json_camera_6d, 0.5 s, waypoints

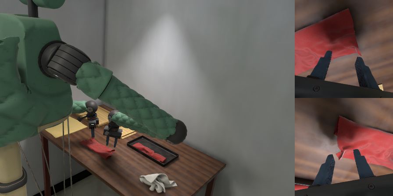R -234 301 1639, -18 88 44, -98 -22 4, 40. L -380 248 1762, -4 91 42, -23 -41 88, 48. Base. Camera 957, 9 -93 -35
{"right": {"position": [-0.234, 0.301, 1.639], "rotation": [-0.132, 0.422, -0.897, -0.975, -0.217, 0.041], "gripper": 0.040}, "left": {"position": [-0.380, 0.248, 1.762], "rotation": [-0.972, 0.064, -0.224, -0.230, -0.414, 0.881], "gripper": 0.048}, "base": [0.000, 0.000, 0.000]}

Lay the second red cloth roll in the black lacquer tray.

{"right": {"position": [-0.243, 0.304, 1.627], "rotation": [0.138, 0.508, -0.850, -0.964, -0.128, -0.233], "gripper": 0.047}, "left": {"position": [-0.379, 0.255, 1.743], "rotation": [-0.998, -0.049, 0.033, 0.050, -0.416, 0.908], "gripper": 0.061}, "base": [0.000, 0.000, 0.000]}
